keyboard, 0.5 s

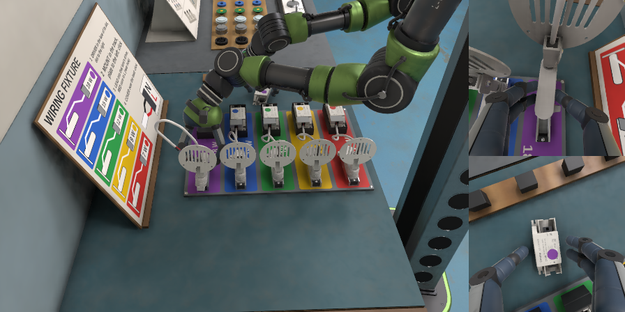R 60 735 1070, 19 95 23, 95 -12 -29, 58, tips 0 -38 145, 12 37 147, -12 37 147. L -98 694 710, -5 82 -57, -100 -5 1, 19, tips 0 17 145, 12 -19 146, -12 -20 146. Base. Camera 764, -2 69 73, 100 3 0

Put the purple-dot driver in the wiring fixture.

R> f3 x17 thumb 0 7 0 index 0 -7 0 middle 0 -7 0 L> x15
